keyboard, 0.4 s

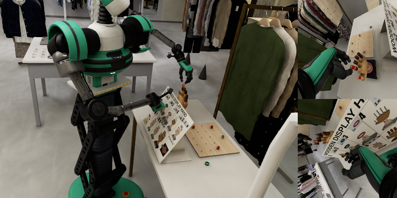R 118 689 1273, -16 8 98, 56 83 3, 28, tips 15 25 124, 21 69 125, 4 68 125, -12 69 122, -28 71 109. L 307 657 1494, 3 100 -3, -74 4 67, 21, tips 15 -29 124, 24 -65 125, 6 -65 125, -9 -40 64, -22 -39 58. Base. Camera 937, 5 48 88, 100 -10 0

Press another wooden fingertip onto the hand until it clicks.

L> f20 ring -1 0 2 little 0 0 2
